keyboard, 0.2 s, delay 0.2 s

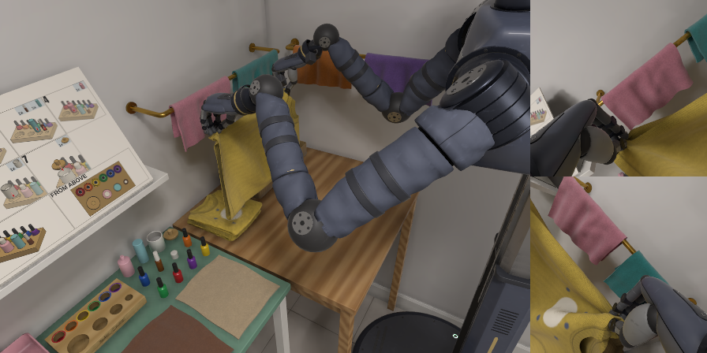R 13 467 1127, -18 98 13, -94 -21 29, 0, tips 16 33 123, 21 47 125, 4 44 124, -13 47 121, -28 49 109. L -161 442 862, -35 91 23, 75 42 -51, 0, tips 14 -40 123, 22 -50 126, 4 -48 126, -12 -47 122, -27 -49 110. Base. Camera 858, -5 58 82, 100 8 0

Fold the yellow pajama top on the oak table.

R> a5 f17 w6 j1 L> a5 f8 w4
